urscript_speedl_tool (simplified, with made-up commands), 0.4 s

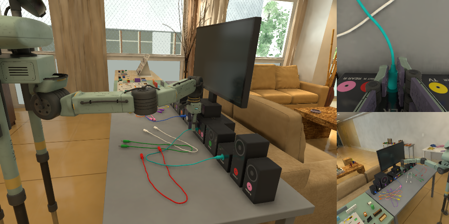R 149 430 1042, 4 100 0, -24 0 97, 12. Base. Camera 487, 1 32 95, 100 -4 0

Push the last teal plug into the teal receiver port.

speedl(in_tool([0.015, 0.000, 0.000, -0.01, 0.00, 0.00]), a=5)
rq_move(201)
set_base([0.001, 0.000, 0.000])
